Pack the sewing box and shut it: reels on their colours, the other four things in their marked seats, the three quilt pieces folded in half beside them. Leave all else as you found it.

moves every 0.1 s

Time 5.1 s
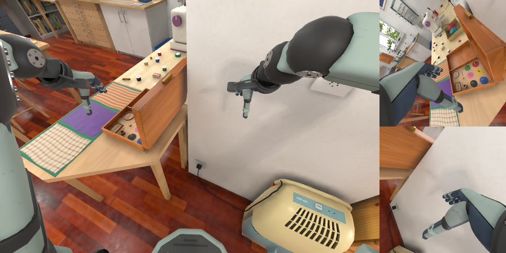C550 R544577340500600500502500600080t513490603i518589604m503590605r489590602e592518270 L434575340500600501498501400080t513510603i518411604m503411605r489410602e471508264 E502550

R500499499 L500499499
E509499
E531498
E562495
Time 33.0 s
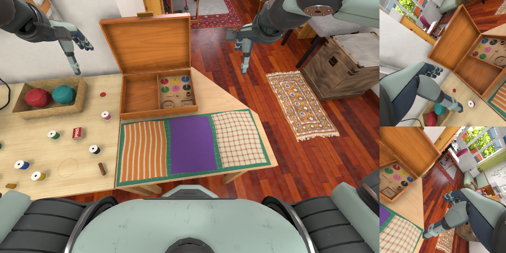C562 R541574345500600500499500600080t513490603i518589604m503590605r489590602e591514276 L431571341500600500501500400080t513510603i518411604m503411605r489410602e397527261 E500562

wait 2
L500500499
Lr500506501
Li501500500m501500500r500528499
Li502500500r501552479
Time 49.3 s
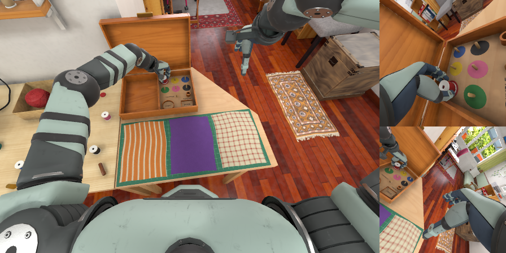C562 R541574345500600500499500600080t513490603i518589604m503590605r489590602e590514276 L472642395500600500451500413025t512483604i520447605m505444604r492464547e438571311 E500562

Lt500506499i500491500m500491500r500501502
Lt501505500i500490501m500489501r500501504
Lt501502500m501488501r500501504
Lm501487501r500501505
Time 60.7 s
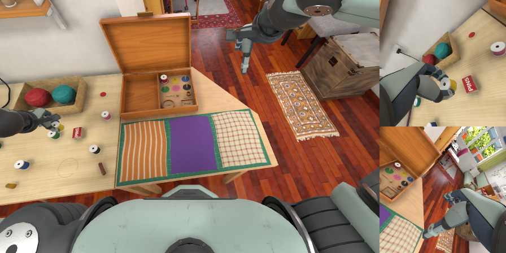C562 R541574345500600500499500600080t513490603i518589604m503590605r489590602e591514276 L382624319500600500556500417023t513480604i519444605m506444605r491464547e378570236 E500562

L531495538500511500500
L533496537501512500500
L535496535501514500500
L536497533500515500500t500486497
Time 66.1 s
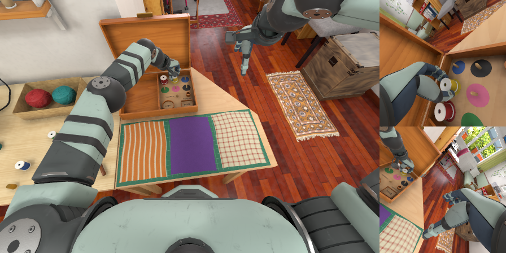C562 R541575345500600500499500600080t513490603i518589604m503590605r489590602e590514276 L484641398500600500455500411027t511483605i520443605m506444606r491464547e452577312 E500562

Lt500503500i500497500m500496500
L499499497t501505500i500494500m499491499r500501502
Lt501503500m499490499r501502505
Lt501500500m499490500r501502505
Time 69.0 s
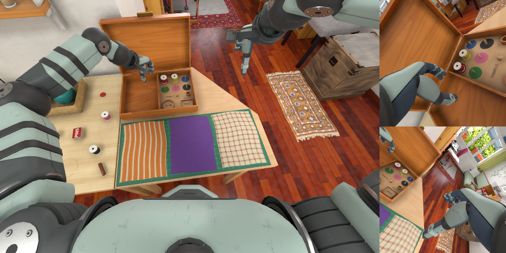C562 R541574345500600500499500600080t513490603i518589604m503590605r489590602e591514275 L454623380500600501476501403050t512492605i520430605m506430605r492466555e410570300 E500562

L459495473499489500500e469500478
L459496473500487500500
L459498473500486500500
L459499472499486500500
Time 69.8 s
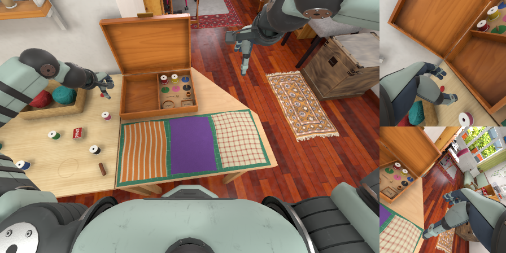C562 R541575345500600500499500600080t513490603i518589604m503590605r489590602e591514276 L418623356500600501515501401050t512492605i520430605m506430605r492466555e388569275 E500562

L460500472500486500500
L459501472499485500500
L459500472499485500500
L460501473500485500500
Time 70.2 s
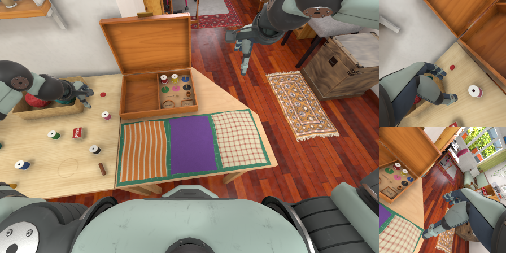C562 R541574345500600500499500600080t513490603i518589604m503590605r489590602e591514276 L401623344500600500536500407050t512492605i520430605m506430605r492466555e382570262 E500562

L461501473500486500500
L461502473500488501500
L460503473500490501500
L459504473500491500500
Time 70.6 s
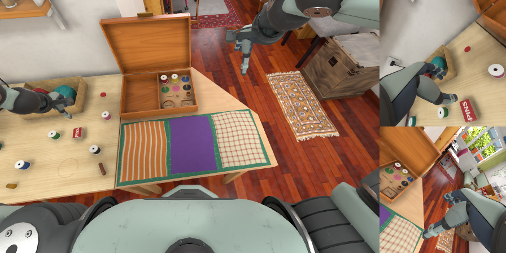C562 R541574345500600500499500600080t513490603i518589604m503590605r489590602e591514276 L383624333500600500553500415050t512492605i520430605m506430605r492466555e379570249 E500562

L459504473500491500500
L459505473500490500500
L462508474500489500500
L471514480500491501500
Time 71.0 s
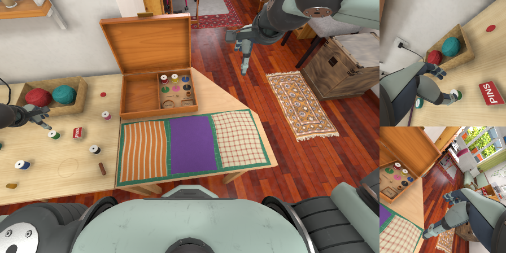C562 R541574345500600500499500600080t513490603i518589604m503590605r489590602e591514276 L366627321500600500565500424050t512492605i520430605m506430605r492466555e379571237 E500562

L481520487500495501500
L491520493500498500500
L498517497
L502509499
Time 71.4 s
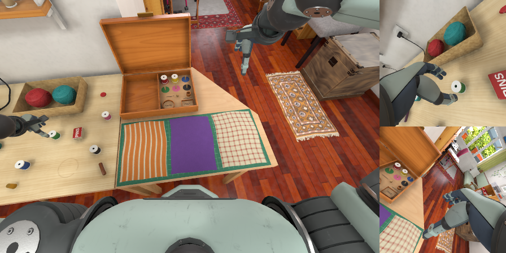C562 R541574345500600500499500600080t513490603i518589604m503590605r489590602e591514276 L360636318500600500569500427050t512492605i520430605m506430605r492466555e379571234 E500562

L502502499
hold
L501499499
hold
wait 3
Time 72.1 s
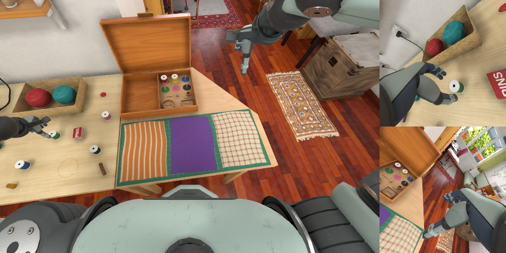C562 R541574345500600500499500600080t513490603i518589604m503590605r489590602e591514276 L360637318500600500569500427050t512492605i520430605m506430605r492466555e379571234 E500562

L502498501
hold
hold
L501499500
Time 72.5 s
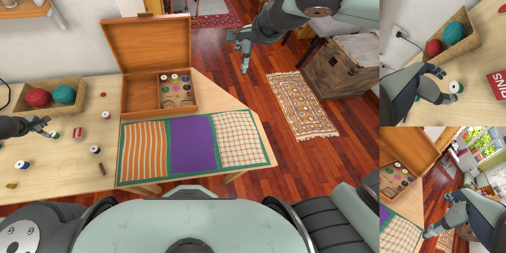C562 R541574345500600500499500600080t513490603i518589604m503590605r489590602e591514276 L361637318500600500569500427050t512492605i520430605m506430605r492466555e379571234 E500562

hold
hold
L500506499
L500515499
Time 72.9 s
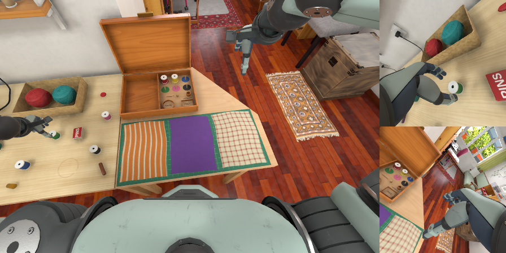C562 R541574345500600500499500600080t513490603i518589604m503590605r489590602e591514276 L360639319500600500569500427050t512492605i520430605m506430605r492466555e379571235 E500562

L499521499
L499522499
L500515499
hold
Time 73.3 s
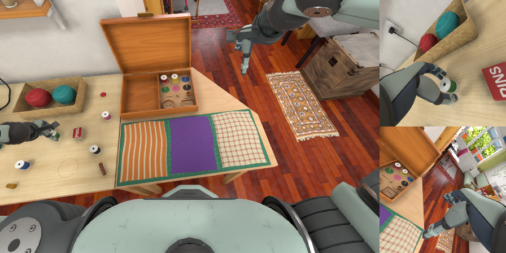C562 R541574345500600500499500600080t513490603i518589604m503590605r489590602e591514276 L360647319500600500569500427050t512492605i520430605m506430605r492466555e379572236 E500562

L501500499
hold
Lt500499500i500501500m500501500
Lt500495500i500505500m500504500
Li500506500m500505500
Lt500495500m500505500
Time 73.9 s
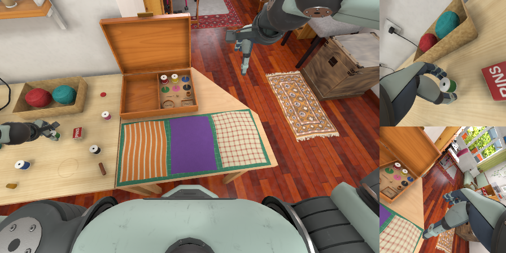C562 R541574345500600500499500600080t513490603i518589604m503590605r489590602e591514276 L360647319500600500569500427043t512489605i520434605m505433605r492466555e379572236 E500562

Lt500496500i500505500m500505500
Lt500496500i500505500m500505500
Lt500496500i500505500m500505500
Lt500496500i500505500m500505500
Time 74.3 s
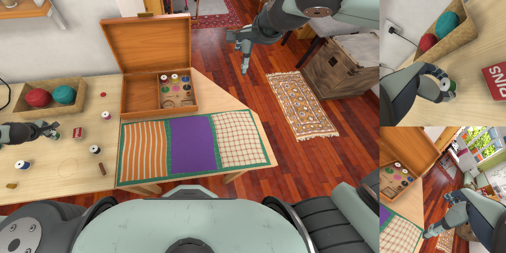C562 R541574345500600500499500600080t513490603i518589604m503590605r489590602e591514276 L360647319500600500569500427033t513485605i520439605m505438605r492466555e379572236 E500562

Lt500495500i500504500m500505500
Lt500495500i500504500m500505500
Lt500500499i500505500m500502500
Lt500498500i499500500
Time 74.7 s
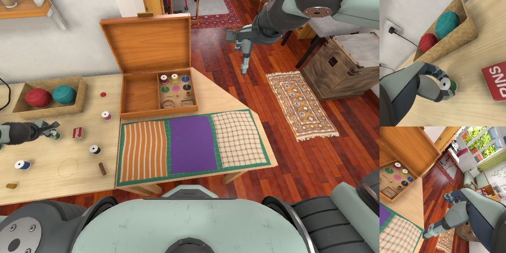C562 R541574345500600500499500600080t513490603i518589604m503590605r489590602e591514276 L360647319500600500569500427026t513482605i521444605m505443606r492466555e379572236 E500562

Lt500492499i499502500m500503499
Lt501486497i499503499m500504498r500500497
Lt501488497m500505498
Lt501488497i499506498m500507498
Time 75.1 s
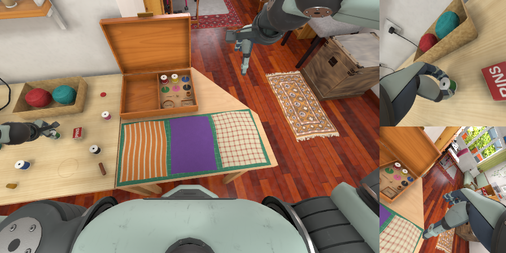C562 R541574345500600500499500600080t513490603i518589604m503590605r489590602e591514276 L360647319500600500569500427024t513480604i520443606m506442605r492466553e379572236 E500562

Lr500500498
Lt501490498r500500498
Lt501489498r500500498
hold
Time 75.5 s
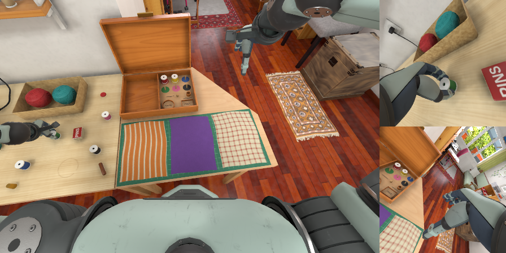C562 R541574345500600500499500600080t513490603i518589604m503590605r489590602e591514276 L360647319500600500569500427024t513480605i520444605m506443605r492466551e379572236 E500562

L500492500m499506498r500500498
L501483500
L503471501
L506462503i500505499r500499498
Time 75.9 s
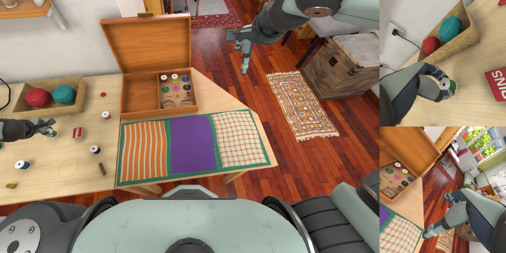C562 R541574345500600500499500600080t513490603i518589604m503590605r489590602e591514276 L360642319500600500569500427024t513480605i520444605m505443605r492466549e379572235 E500562

L516465508500503500500
L527475516500508500500t501487497
L535484522500511500500r500499499
L540489524499511500500t500489498
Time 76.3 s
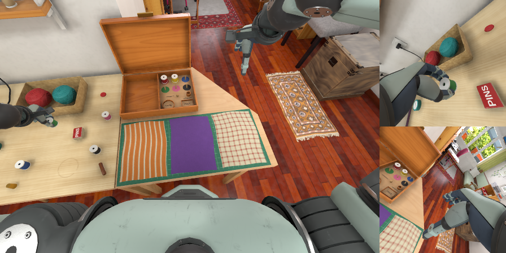C562 R541574345500600500499500600080t513490603i518589604m503590605r489590602e591514276 L370629326500600501561500421024t513480605i520444605m505443605r492465547e378571240 E500562

L542491524500511500500r500499500
L542492524500511500500
L542493524500511500500
L542493524500511500500e506500532
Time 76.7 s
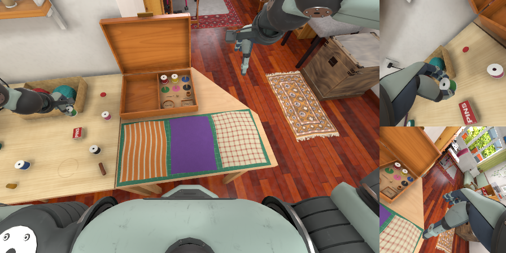C562 R541574345500600500499500600080t513490603i518589604m503590605r489590602e591514276 L388626337500600500547500412024t512480605i520444605m505443605r492464547e380570252 E500562

L542494524500511500500e508501532
L543494524500512500500e510500533
L543494524500513500500e511500533
L542495524500514500500
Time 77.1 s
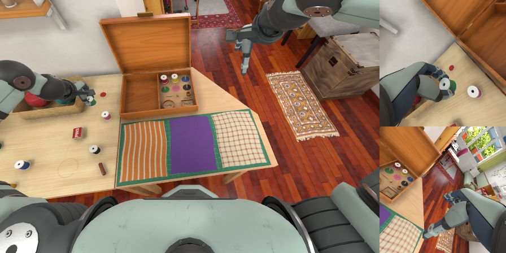C562 R541574345500600500499500600080t513490603i518589604m503590605r489590602e591514276 L406623348500600500531500405024t512480605i520444605m505443605r492464547e384570266 E500562

L542497523500514499500
L543497523501515500500
L543497523501515500500
L543497523501514500500
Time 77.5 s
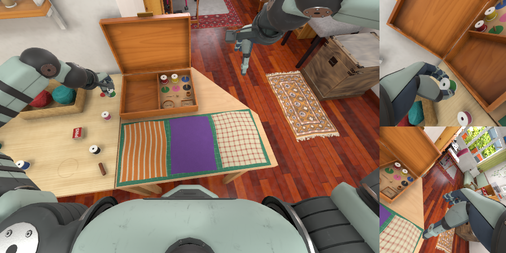C562 R541574345500600500499500600080t513490603i518589604m503590605r489590602e591514276 L424622358500600500509500400024t512480605i520444605m505443605r492464547e390569279 E500562

L543498523500515500500
L542498522500516500500
L542499521501515500500e523503527
L541500519501514500500e525504526
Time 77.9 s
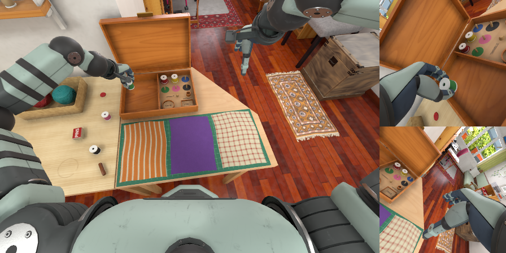C562 R541575345500600500499500600080t513490603i518589604m503590605r489590602e591514276 L442622369500600500486500401024t512480605i520444605m505443605r492464547e399569290 E500562

L541502518500511499500e527503526
L543503518500509500500e532502526
L545504517501508500500
L545506515501509500500
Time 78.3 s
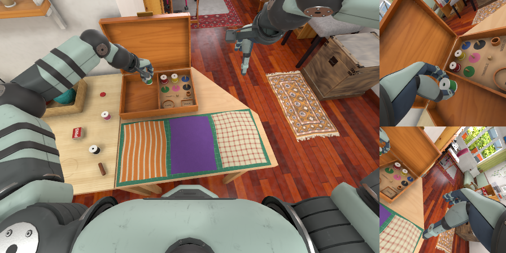C562 R541574345500600500499500600080t513490603i518589604m503590605r489590602e591514275 L460623377500600500472500404024t512480605i520444605m505443605r492464547e412569301 E500562

L539509512501508500500
L528516509500506500500
L516519504
L506517501
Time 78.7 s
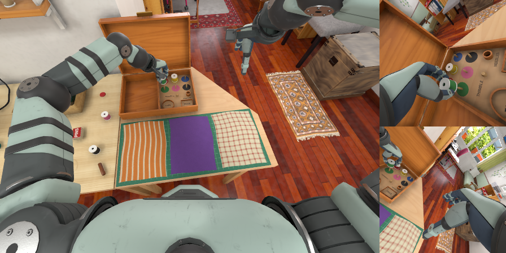C562 R541574345500600500499500600080t513490603i518589604m503590605r489590602e590514275 L473630382500600500463500407024t512480605i520444605m505443605r492464547e422571306 E500562

L500511499t502488497i499505499
hold
hold
hold
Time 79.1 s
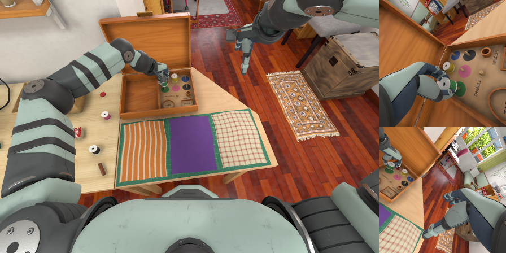C562 R541574345500600500499500600080t513490603i518589604m503590605r489590602e591514275 L473633382500600500463500407023t513480605i520444605m505443605r492464547e422573306 E500562

hold
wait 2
L499500498
hold
Lt500489498
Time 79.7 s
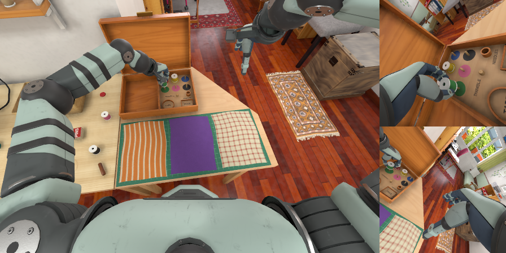C562 R541574345500600500499500600080t513490603i518589604m503590605r489590602e590514275 L473633381500600500463500407023t513480605i520444605m505443605r492464547e422573306 E500562

hold
hold
L500501500
L500503501
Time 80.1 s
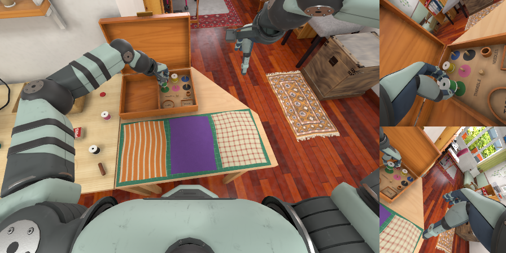C562 R541574345500600500499500600080t513490603i518589604m503590605r489590602e590514275 L473633382500600500463500407024t512480605i520444605m505443605r492464547e422573306 E500562

L500507500
L500509499
L500510499e502510500
L500510499
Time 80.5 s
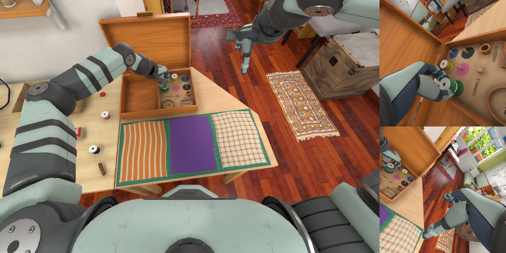C562 R541574345500600500499500600080t513490603i518589604m503590605r489590602e590514275 L473637382500600500463500407024t512480605i520444605m505443605r492464547e422576306 E500562

L500509499
L500508499
L500506499
L500504499
